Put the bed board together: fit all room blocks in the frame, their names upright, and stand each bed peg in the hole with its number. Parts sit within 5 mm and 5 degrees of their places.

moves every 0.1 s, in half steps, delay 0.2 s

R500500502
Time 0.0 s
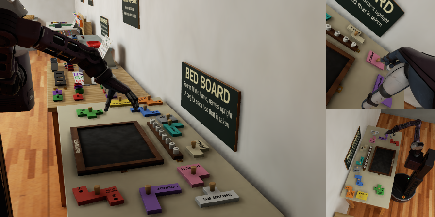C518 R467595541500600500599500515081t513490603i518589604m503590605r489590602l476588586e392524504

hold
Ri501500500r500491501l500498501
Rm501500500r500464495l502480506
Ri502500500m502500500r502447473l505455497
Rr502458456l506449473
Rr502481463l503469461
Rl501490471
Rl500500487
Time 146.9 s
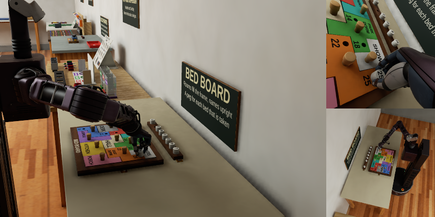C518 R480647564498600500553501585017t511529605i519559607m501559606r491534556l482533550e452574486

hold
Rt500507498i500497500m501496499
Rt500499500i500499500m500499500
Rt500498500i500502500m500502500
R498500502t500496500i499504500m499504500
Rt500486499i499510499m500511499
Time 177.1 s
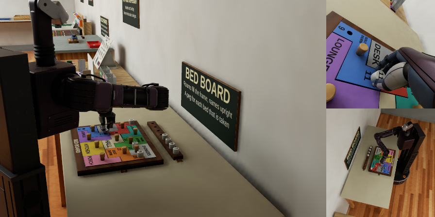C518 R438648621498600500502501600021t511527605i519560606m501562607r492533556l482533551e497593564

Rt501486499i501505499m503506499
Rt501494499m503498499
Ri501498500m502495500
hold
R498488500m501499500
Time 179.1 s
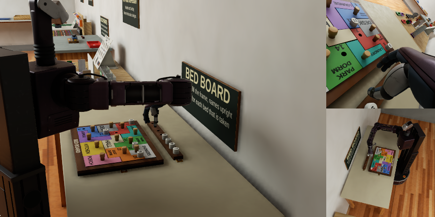C518 R496637613499600499434501575044t512511604i520568606m505568605r492533556l482533551e515582533

R517530498
R502516500
hold
R498498500
hold
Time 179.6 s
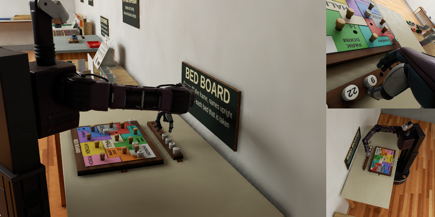C518 R505642612500600499425501566044t512511604i520568606m505568605r492533556l482533551e514586535

R500504500t500505501i500495500m500495500
R500518500
R502530500t500505500i500495500m500495500
R500534500t500504499l500500499
R498530500t500501500
hold
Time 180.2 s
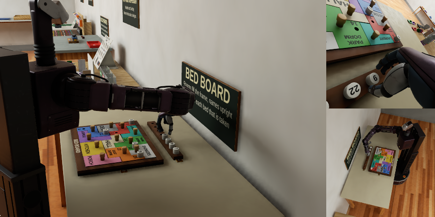C518 R506647612500600499425501566034t513516605i520562606m505563605r492533556l482533550e513589536

Rl501500500
hold
hold
Rt501510500i498497501m498496501
Ri499496500m498495500
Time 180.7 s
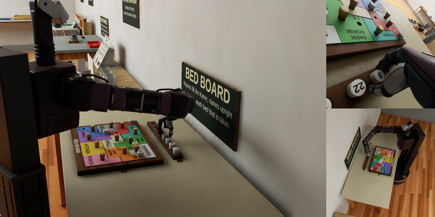C518 R506650612500600499425501566033t512516605i520562606m505562605r492533556l482533550e513590536

Rt501510500i500495500m498494500
R498500500t501511499i500494499m499493498
Rt501512498i500494499m499493497
Rt501515496i500494499m500493497
Rt500515496
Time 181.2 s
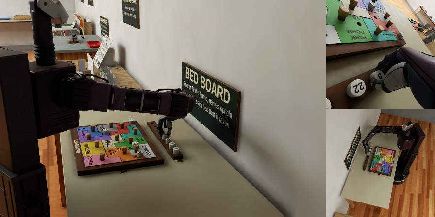C518 R506650612500600499425501566018t514527605i519557606m502557606r492533556l482533550e513590536

Rt499515496
Rt498515496i499493499
hold
hold
hold
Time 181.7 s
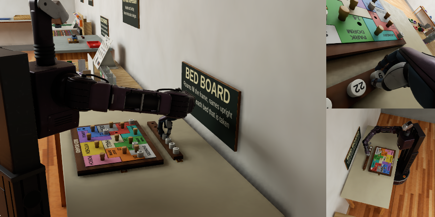C518 R506650612500600499425501566017t513528606i519558606m502558605r492533556l482533550e513590536

R498480502
R498460502e507474495
R493444503e509464498
R481438504
R453450510
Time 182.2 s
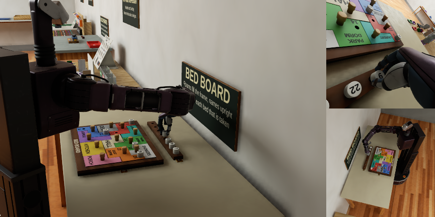C518 R506643612500600499425501566017t512528606i519557607m502558606r492533556l482533550e514586536

R422472520
R395488528
R382494531e488488534
R374498532e484482546
R372500531e477486556
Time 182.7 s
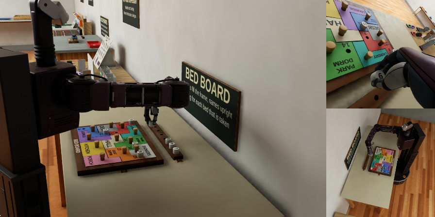C518 R485636618500600499425501566017t512528606i519557607m502558606r492533556l482533550e513581540

R374500532e469486565
R374498532e462484571
R374498532502502502500e455484574
R372500531e449484575
R374498532
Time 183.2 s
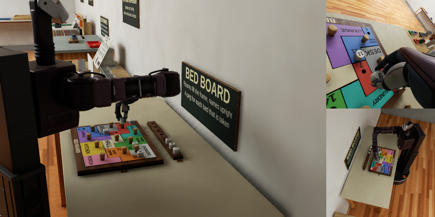C518 R452636626500600499425501566017t512528606i519557607m502558606r492533556l482533550e504576558

R374498532
R376500532
R385504530
R409512521
R440522513500502500500e463560520
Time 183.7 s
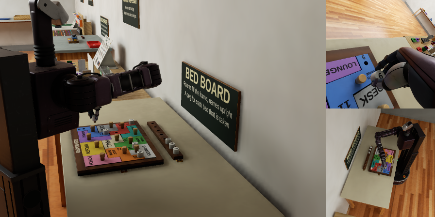C518 R419636635500600499425501566017t512528606i519557607m502558606r492533556l482533550e485575577

R470530508e480578506
R491534502498500502500e490564498
R500522500e497532497
R498508500500500500500e501514496
Re498502502
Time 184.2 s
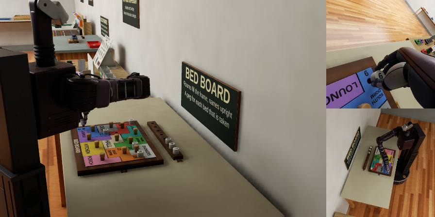C518 R411643636499600497425501566017t512528606i519557607m502558606r492533556l482533550e479588580

hold
hold
R500500498
hold
R500500498500498500500
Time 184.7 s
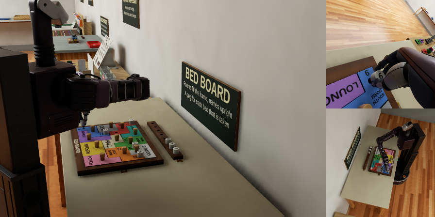C518 R411643637499600498426501567017t512528606i519557607m502558606r492533556l482533550e479588580

R500500498500496500500e500510498
R500502498500494500500e498518498
R500506498e499522496
R498508498e497522497
R498508500e497520497
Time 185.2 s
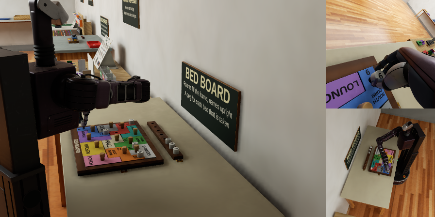C518 R412644636499600497423501564017t512528606i519557607m502558606r492533556l482533550e479591579

R498510500e497518497
R498514500e495522497
R498514500e495524495
R500510500e495522497
R500506498e497516497
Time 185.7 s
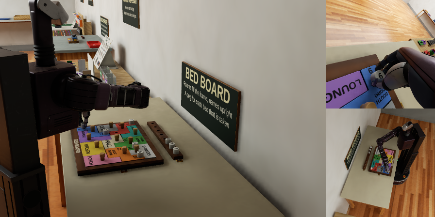C518 R412647636499600497423501564017t512528606i519557607m502558606r492533556l482533550e478597578

hold
hold
hold
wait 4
Rt500507498i500497499m501496499
Rt500501500i500499500m500499500
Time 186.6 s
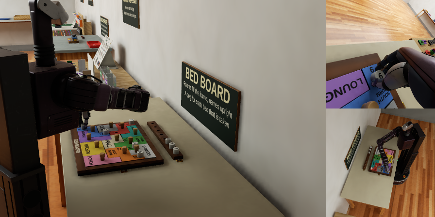C518 R412648636499600497423501564017t512528606i519557607m502558606r492533556l482533550e478599577

Rt500498500i500502500m500502500
Rt500496500i499504500m499504500
Rt500486499i499509499m500510500
Rt500482498i500512498m502515499
Rt500487498i501507499m503508499
